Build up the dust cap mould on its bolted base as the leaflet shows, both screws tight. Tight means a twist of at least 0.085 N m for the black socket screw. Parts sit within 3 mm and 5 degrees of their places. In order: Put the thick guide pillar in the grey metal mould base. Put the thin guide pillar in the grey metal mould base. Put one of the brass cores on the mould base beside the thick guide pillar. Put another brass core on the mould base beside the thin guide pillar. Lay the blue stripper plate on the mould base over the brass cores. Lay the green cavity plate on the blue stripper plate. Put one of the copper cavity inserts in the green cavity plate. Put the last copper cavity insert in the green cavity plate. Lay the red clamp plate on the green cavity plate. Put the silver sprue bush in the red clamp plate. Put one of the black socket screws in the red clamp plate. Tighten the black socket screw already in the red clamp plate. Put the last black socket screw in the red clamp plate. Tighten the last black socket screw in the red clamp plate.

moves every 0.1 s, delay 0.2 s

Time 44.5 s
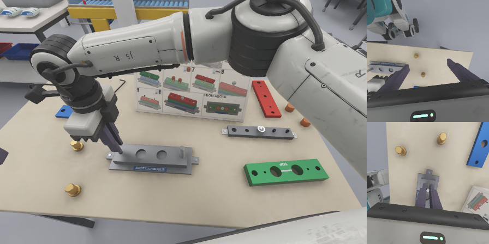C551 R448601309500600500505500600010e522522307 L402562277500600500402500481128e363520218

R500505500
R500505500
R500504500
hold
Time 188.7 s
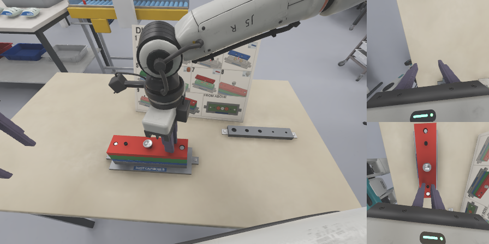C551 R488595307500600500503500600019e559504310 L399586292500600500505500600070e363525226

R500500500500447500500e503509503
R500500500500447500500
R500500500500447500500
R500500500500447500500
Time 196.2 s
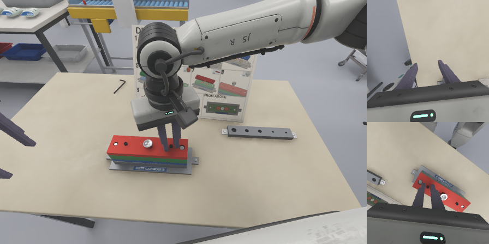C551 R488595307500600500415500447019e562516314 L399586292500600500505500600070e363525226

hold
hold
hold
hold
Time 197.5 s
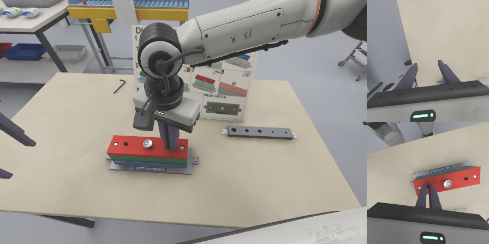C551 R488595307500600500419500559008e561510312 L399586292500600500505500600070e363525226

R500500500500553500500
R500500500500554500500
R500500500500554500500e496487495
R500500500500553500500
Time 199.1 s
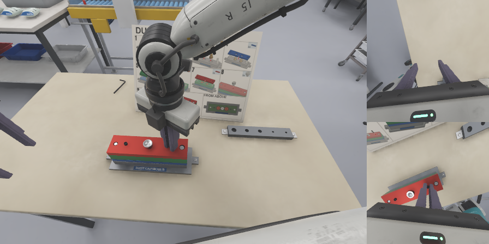C551 R488595307499600501577501436008e553490302 L399586292500600500505500600070e363525227

R500500500500511499500
hold
hold
R500500500500500500514
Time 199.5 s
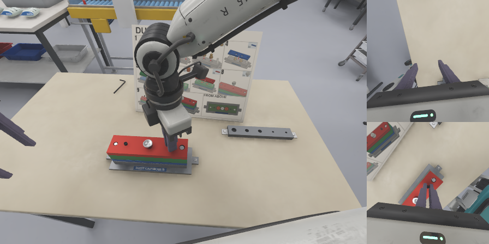C551 R488595307500600500548500412008e549486299 L399586292500600500505500600070e363525226

hold
hold
hold
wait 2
R500498500500500500528
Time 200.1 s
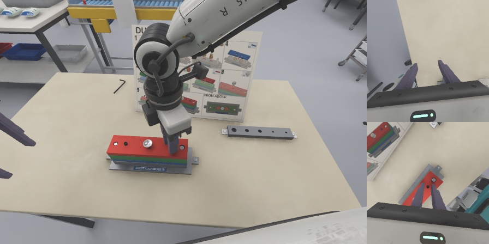C551 R488595307500600500548500412022e549486299 L399586292500600500505500600070e363525226

R500491499
R501483497
R502474488
R504467478
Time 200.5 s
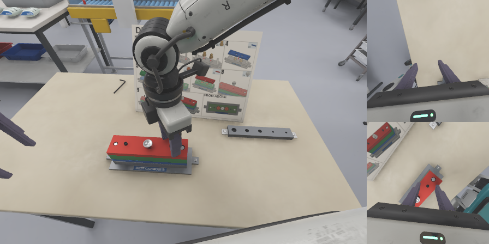C551 R488593307500600500547500412050e550485298 L399586292500600500505500600070e363525226

R505468470
R506472467
R505480474
R503488483
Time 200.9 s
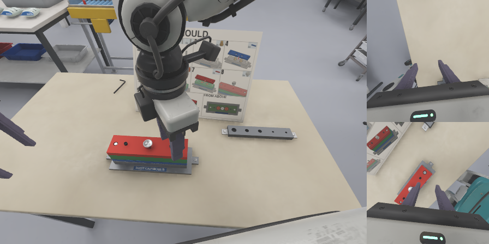C551 R490578295500600501548501412050e557476289 L399586292500600500505500600070e363525226

R502494492
hold
hold
hold
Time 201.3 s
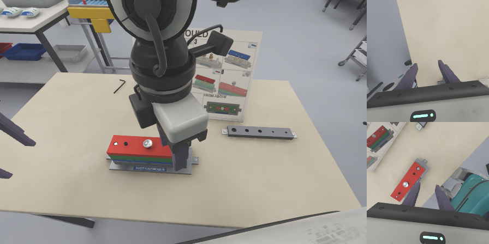C551 R491574290500600500548500412050e559474287 L399586292500600500505500600070e363525226

hold
hold
hold
hold
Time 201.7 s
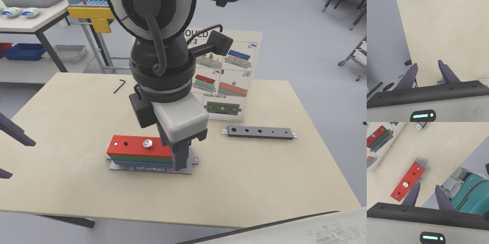C551 R491574290500600500547500412050e559474287 L399586292500600500505500600070e363525226

hold
hold
hold
hold
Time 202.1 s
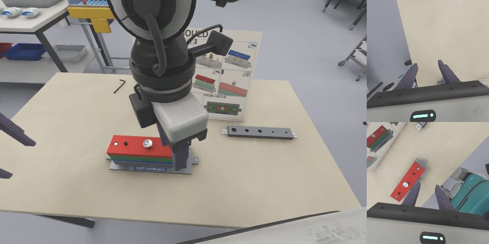C551 R491574290500600500548500412050e559474287 L399586292500600500505500600070e363525226

done
